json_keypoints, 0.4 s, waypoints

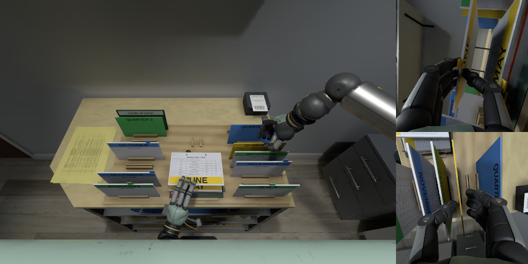R 517 -267 177, 11 29 -95, 99 -4 11, 16, tips 0 -18 145, 23 16 147, 0 16 147, -23 16 146. L 372 37 103, 92 -32 22, 20 -8 -98, 0, tips 0 8 143, 23 -7 146, 0 -7 147, -23 -6 147. Base. Head 0 55. Camera 125 -2 793, 57 0 -82, 0 -100 0
{"right": {"points": [502.9, -302.0, 290.7, 498.4, -266.3, 174.8, 534.6, -267.6, 178.7], "thumb": [0.0, -17.9, 144.9], "index": [23.0, 16.0, 146.7], "middle": [0.0, 16.1, 146.8], "ring": [-23.0, 16.1, 146.4]}, "left": {"points": [261.2, 75.4, 77.1, 373.7, 35.7, 93.5, 369.7, 37.4, 113.0], "thumb": [0.0, 7.9, 143.1], "index": [23.0, -7.2, 146.0], "middle": [0.0, -6.5, 146.9], "ring": [-23.0, -6.4, 147.1]}, "base": [0.0, 0.0, 0.000], "head": [0.001, 0.959]}

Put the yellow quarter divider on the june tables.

{"right": {"points": [502.7, -301.0, 264.2, 503.2, -265.6, 148.8, 529.4, -266.6, 151.6], "thumb": [0.0, -12.7, 144.9], "index": [23.0, 11.5, 146.7], "middle": [0.0, 11.6, 146.8], "ring": [-23.0, 11.1, 146.4]}, "left": {"points": [259.7, 74.9, 90.4, 373.8, 36.2, 88.6, 372.6, 36.9, 108.5], "thumb": [0.0, 8.0, 143.2], "middle": [0.0, -6.6, 146.9], "ring": [-23.0, -6.5, 147.1]}, "base": [-0.8, -0.5, 0.000]}
